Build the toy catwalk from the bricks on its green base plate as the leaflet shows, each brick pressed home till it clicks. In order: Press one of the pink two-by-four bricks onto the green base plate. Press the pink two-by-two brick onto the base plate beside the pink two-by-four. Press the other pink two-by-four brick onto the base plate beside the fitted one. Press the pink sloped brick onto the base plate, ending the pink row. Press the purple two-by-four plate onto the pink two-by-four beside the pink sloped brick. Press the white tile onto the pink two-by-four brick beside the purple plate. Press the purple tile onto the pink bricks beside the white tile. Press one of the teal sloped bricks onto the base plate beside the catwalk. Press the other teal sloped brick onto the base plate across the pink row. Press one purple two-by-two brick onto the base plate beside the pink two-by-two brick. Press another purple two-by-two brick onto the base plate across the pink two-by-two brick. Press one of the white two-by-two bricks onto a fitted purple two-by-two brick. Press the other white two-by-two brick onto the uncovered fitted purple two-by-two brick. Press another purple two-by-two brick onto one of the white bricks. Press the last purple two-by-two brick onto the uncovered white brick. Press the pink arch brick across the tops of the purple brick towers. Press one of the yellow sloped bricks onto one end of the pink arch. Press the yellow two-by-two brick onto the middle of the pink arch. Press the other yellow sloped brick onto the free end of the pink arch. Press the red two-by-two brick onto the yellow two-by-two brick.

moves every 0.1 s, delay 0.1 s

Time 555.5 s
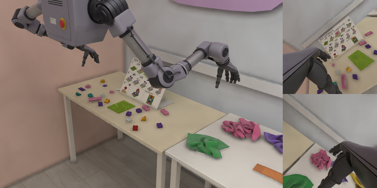C524 R604635591500600500574500568096t515488623i526605624m505606625r484606622l460602603e519606535 L411649714500600500426500432096t515512623i526395624m505394625r484394622l460398603e327567663

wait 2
Lr501511501l500502501
Lr504542494l505524507
Lr505563467l511553495
Lr503549448l512560467
Lr501521458l507537454
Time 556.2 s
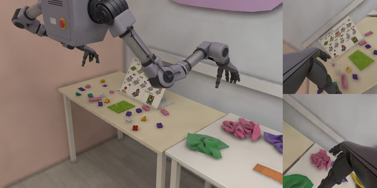C524 R604635591500600500574500568096t515488623i526605624m505606625r484606622l460602603e519606535 L411649714500600500426500432096t515512623i526395624m505394625r489451602l469441605e327567663

Lr500503480l501509467
Lr500501493l499498485
Lr500500495l500499494
L507502502500499500500t500496501i500503501m500504500
L519506505t500493501i499507501m500507500
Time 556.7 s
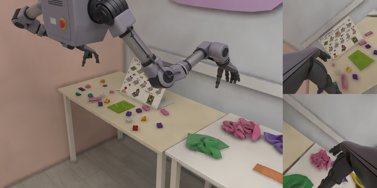C524 R604635591500600500574500568096t515488623i526605624m505606625r484606622l460602603e519606535 L411649714500600500426500432096t515512623i526395624m505394625r489461567l473462561e327567663

L535511505500498500500t500491501i499510501m500510500
L545514506500498500500t500490500i499510500m500510500
L550515507500497500500t500490500i499509500m500511500
L552516509501497500500t500489500i499510500m500511500
L552516509501497500500t500489500i499510500m500511500
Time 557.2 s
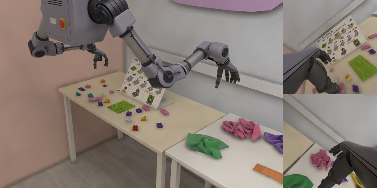C524 R604635591500600500574500568096t515488623i526605624m505606625r484606622l460602603e519606535 L431656718501600499430500429072t515497624i524410626m505410625r489460566l473463560e349605646

L551515509501497501500t500494500i499510500m500506500
L550515508500497501500t500495500i500503500m500505500
L551516508501497500500t500496500i500503500m500504500
L546515508501497500500t500501500i500501500m500501500
L542513507501497500500t500493499i500506499m500504499r500500499l500500499
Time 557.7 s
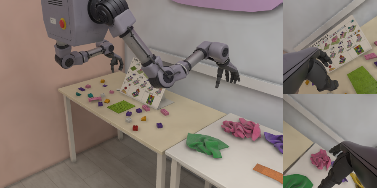C524 R604635591500600500574500568096t515488623i526605624m505606625r484606622l460602603e519606535 L458664722500600499433500426052t515487624i523420626m505420625r489460566l473463560e388619641

L534510507t500499500i500501500m500501500r500499500
L527509505501498500500t500495500i500502500m500503500
L516505503t500501500i500498500m500499500
L507503501t500501500m500499500
L501501501500500500500r500501500
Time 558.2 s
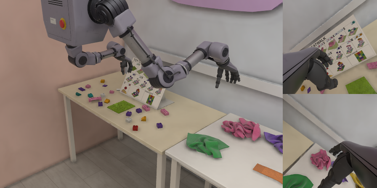C524 R604635591500600500574500568096t515488623i526605624m505606625r484606622l460602603e519606535 L472668724500600500435500424047t515484624i523422625m505422625r489459566l473463559e407618641

hold
hold
B500499495
B501497483
L500500499 B503493467
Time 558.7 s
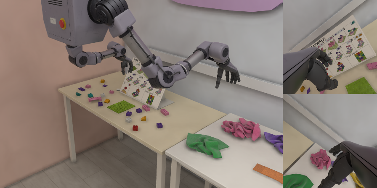C524 R605635589500600500574500567096t515488623i526605624m505606625r484606622l460602603e519606534 L473668724500600500434500424049t515485624i523422625m505421625r489460566l473463559e408618641

B504489451
B504487438
B504486431
B504485429
B504485430
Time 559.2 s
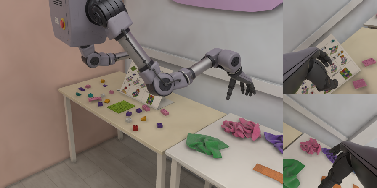C524 R610635549500600500586500551096t515488623i526605624m505606625r484606622l460602603e516606514 L509668707500600500421500439049t515485624i523421625m505421625r489460566l473463559e426618640

B504486434
B504489446
B503492460
B502495475
hold
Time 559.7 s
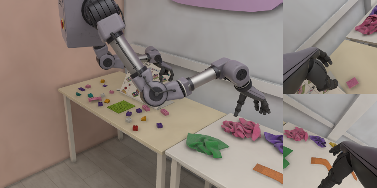C524 R608635509500600500594500533096t515488623i526605624m505606625r484606622l460602603e508606492 L540668684500600500410500456049t515485624i523421625m505421625r489460566l473463559e447618634

hold
hold
hold
hold
R500501500 L500501500
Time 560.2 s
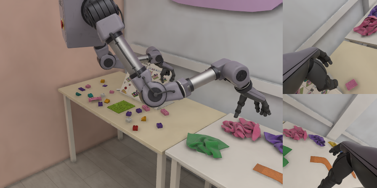C524 R608635508500600500595500532096t515488623i526605624m505606625r484606622l460602603e508606491 L541668683500600500410500457049t515485624i523421625m505421625r489460566l473463559e448618634

R500505500e500505500 L500505500e500505500
R500511500e500511500 L500511500e500511500
R499517500e500518500 L500517500e500518500
R500522500e500521500 L500522500e500521500
R500527500e499523501 L500527500e500522500
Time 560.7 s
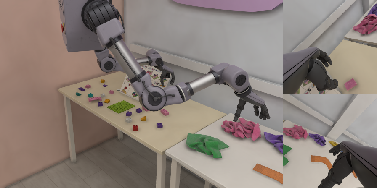C524 R608641508500600500595500532096t515488623i526605624m505606625r484606622l460602603e507611491 L541674683500600500410500457049t515485624i523421625m505421625r489460566l473463559e448622634

R500527500e499523501 L500527500e500522500
R500523500e499522500 L500523500e500522500
R500521500e500522500 L500521500e500522500
R500521500e500521500 L500521500e500521500
R500522500e500521500 L500522500e500521500
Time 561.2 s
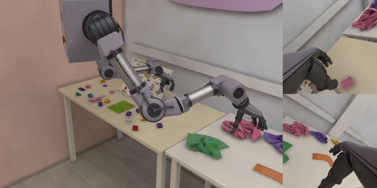C524 R608653507500600500595500532096t515488623i526605624m505606625r484606622l460602603e507622491 L541687683500600500410500457049t515485624i523421625m505421625r489460566l473463559e448633634

R500521500e500521500 L500521500e500522500
R500520500e500521500 L500519500e500522500
R500521500e500521500 L500521500e500521500
R500521500e500521500 L500521500e500521500
R500520500e500521500 L500521500e500521500
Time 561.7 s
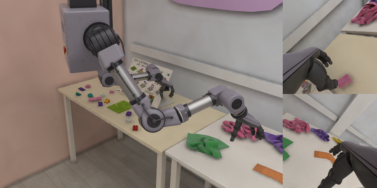C524 R608665507500600500595500532096t515488623i526605624m505606625r484606622l460602603e507633491 L541698683500600500410500457049t515485624i523421625m505421625r489460566l473463559e448645634

R500520500e500521500 L500520500e500521500
R500520500e500521500 L500521500e500521500
R500519500e501521500 L500519500e500521500
R500515500e502520499 L500515500e500521500
R500508500e501513499 L500508500e500514500
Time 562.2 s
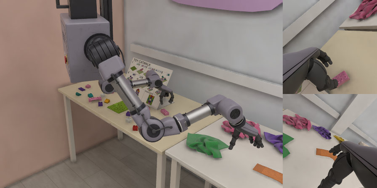C524 R608675507500600500595500532096t515488623i526605624m505606625r484606622l460602603e507644491 L541708683500600500410500457049t515485624i523421625m505421625r489460566l473463559e448655634

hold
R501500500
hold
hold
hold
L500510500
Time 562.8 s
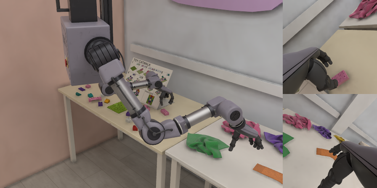C524 R608676507500600500595500532096t515488623i526605624m505606625r484606622l460602603e508647491 L541709683500600500410500457049t515485624i523421625m505421625r489460566l473463559e448659634

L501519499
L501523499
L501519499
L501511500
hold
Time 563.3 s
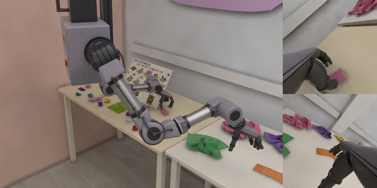C524 R608676507500600500595500532096t515488623i526605624m505606625r484606622l460602603e508647491 L541717683500600500410500457049t515485624i523421625m505421625r489460566l473463559e449659633

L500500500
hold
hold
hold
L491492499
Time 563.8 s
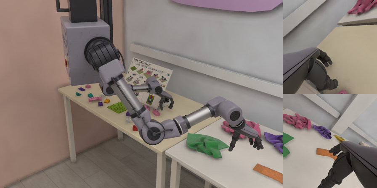C524 R608676507500600500595500532096t515488623i526605624m505606625r484606622l460602603e508647491 L541718683500600500410500457049t515485624i523421625m505421625r489460566l473463559e450659633

L480485498500501500500
L468490498
L464500497
L471510497
L482514498500501500500
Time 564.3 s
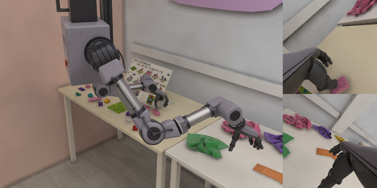C524 R608676508500600500595500532096t515488623i526605624m505606625r484606622l460602603e508647491 L530715682500600500410500457049t515485624i523421625m505421625r489460566l473463559e437661633

L492511500
hold
hold
hold
L499507500500500501500t500496500i500503500m500503500
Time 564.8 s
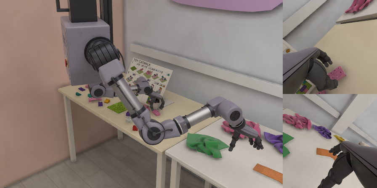C524 R608676507500600500595500532096t515488623i526605624m505606625r484606622l460602603e508647491 L525719682500600500409500458049t515485624i523421625m505421625r489460566l473463559e432662633

L498514500t500495500i500505500m500505500
L499515499
L500511499499499500500t500496500i500505500m500505500
L500506500t500497500i500505500m500505500
L500502500500500500500t500497500i500505500m500505500
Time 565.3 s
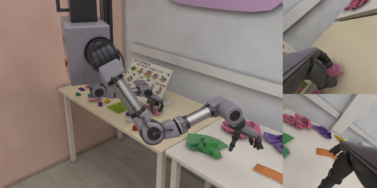C524 R608676507500600500595500532096t515488623i526605624m505606625r484606622l460602603e508647491 L524724681499600499410499457037t515480624i523428625m505427625r489460566l473463559e433662632

Lt500497500i500505500m500505500
Lt500496500i500505500m500505500
Lt500496500i500505500m500505500
Lt500495499i500503499m500502499
Lt501481495i499509497m500508497r500499498l500499498
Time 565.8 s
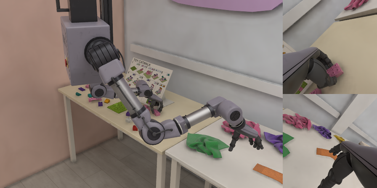C524 R608676508500600500595500532096t515488623i526605624m505606625r484606622l460602603e508647491 L525724682499600500409499458029t515477625i522434626m505434626r489460566l473463559e434662632

Lt503468489i499514495m500513494r500500497l500500497
L499498501t504465486i499517494m500516493r500500497
L497487502500504500500t504465487i498519494m500518493r500500497l500500498
L494476503500509500500r500500497l500500498
L486474508500514500500r500500497l500500498
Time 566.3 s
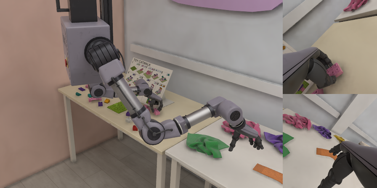C524 R608676507500600500595500532096t515488623i526605624m505606625r484606622l460602603e508647491 L524721682499600500408499461025t514475624i522434625m505434625r489460562l473462556e432662633

L477479511500517500500t505465486m500517492r500500497l500499498
L470485513500519500500
L467489514499520501500r500499497l500499498
L467493515499520501500
L467496516499520500500
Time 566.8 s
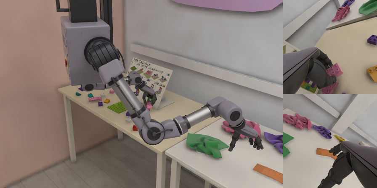C524 R608676507500600500595500532096t515488623i526605624m505606625r484606622l460602603e508647491 L510712688499600501400499492025t515475624i522435625m505435625r488459558l473461553e417658648

L466499516499520500500r500499499l500499499
L466500516499519500500
L467502516499519500500
L466503516500519500500
L466505516500519500500
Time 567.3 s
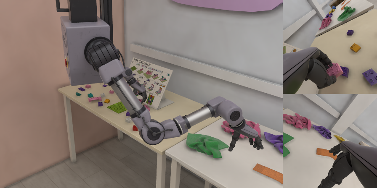C524 R608676507500600500595500532096t515488623i526605624m505606625r484606622l460602603e508647491 L493712696499600501404499527025t515475624i522435625m505435625r488458556l472460551e403644667

L466506515499520501500
L467506516499520501500
L467507516500519500500
L468509515500519500500
L469511514500518500500
